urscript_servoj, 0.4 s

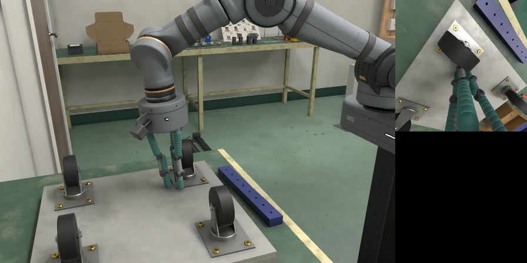R joints -37 54 55 66 -23 77 56, 610 -40 826, -10 1 -99, -99 7 10, 19. Torso joints 696. Base. Camera 754 651 1215, -26 -90 -36, -96 29 -2
servoj([-0.6424, 0.9382, 0.9620, 1.1435, -0.3956, 1.3407, 0.9794])
rq_move(216)
set_torso([0.696])
set_base([0.000, 0.000, 0.0000])

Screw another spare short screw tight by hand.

servoj([-0.6354, 0.8699, 0.8796, 1.3226, -0.4144, 1.1607, 0.2341])
set_base([0.000, 0.000, -0.0004])
